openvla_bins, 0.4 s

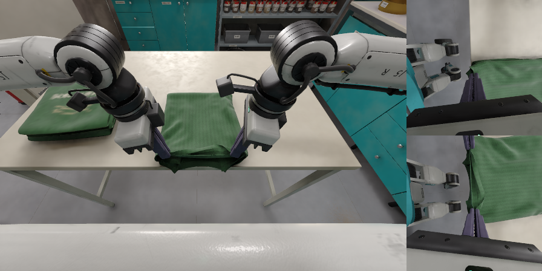R 89 43 400, -14 58 80, 20 -78 60, 3. L -105 46 400, 14 57 81, -13 -80 58, 3. Base. Head 0 55. Camera 1225, 0 -57 -82

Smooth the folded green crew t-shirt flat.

130 141 132 134 111 105 11 126 139 132 129 138 141 0 128 128 128 128 128
